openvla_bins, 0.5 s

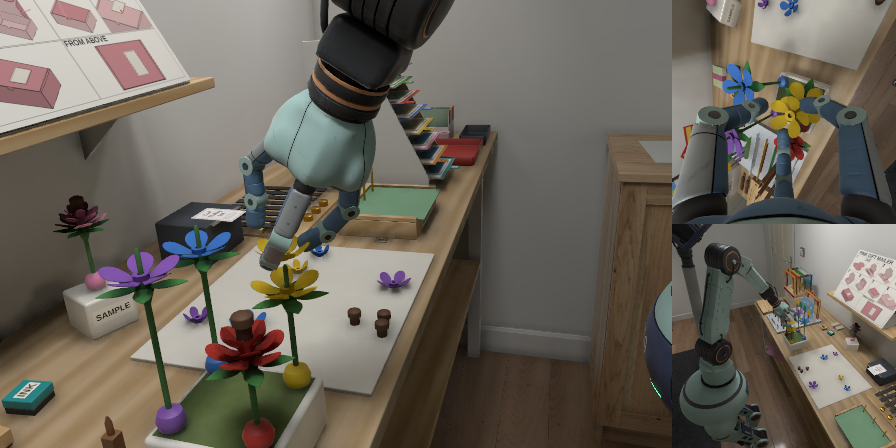R -53 12 563, -38 72 58, 71 63 -31, 42, tips 0 -29 146, 26 14 146, -25 14 147. Base. Camera 1236, -7 -93 -36

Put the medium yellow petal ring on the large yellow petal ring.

130 135 134 128 128 128 73 128 128 128 128 128 128 128 128 128 128 128 128
